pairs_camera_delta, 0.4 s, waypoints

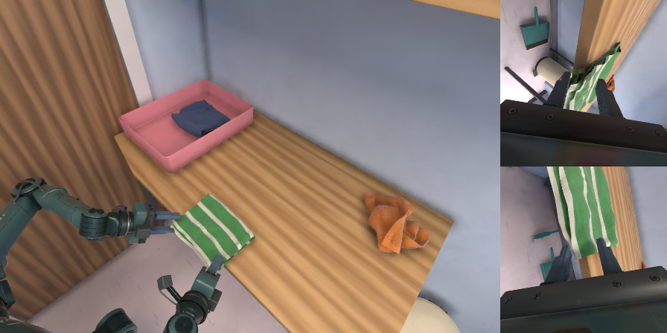R -95 267 710, 21 -29 93, 39 -85 -36, 41. L -230 169 801, 79 11 61, 39 -85 -35, 41. Base. Camera 1475, 2 -69 -72

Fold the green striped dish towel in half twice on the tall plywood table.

R: position x=-6 y=-1 z=-10 rotation rx=+0.0 ry=+0.0 rz=+0.0 grip=-13 | L: position x=-6 y=+0 z=-10 rotation rx=+0.0 ry=+0.1 rz=-0.1 grip=-13 | base forward=+0 left=+0 turn_left=+0.0
